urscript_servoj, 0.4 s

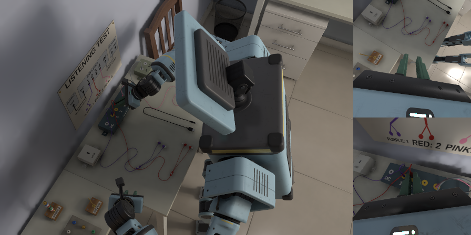R joints 74 49 -79 110 16 -52 65, 572 -194 79, 75 19 -63, 25 -97 1, 7. L joints 60 71 -38 122 104 -73 136, 396 255 203, 4 -58 -81, -100 -8 0, 22. Torso joints 451. Base. Camera 204 611 1400, 5 -51 -86, -99 -15 2
servoj([1.2927, 0.8547, -1.3774, 1.9200, 0.2751, -0.9074, 1.1417]) # right
rq_move(240) # right
servoj([1.0523, 1.2478, -0.6709, 2.1328, 1.8070, -1.2752, 2.3678]) # left
rq_move(205) # left
set_torso([0.451])
set_base([0.000, 0.000, 0.0000])

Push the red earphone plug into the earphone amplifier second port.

servoj([1.2616, 0.8420, -1.3772, 1.8916, 0.2401, -0.8839, 1.1532]) # right
rq_move(255) # right
set_base([0.000, 0.000, 0.0002])
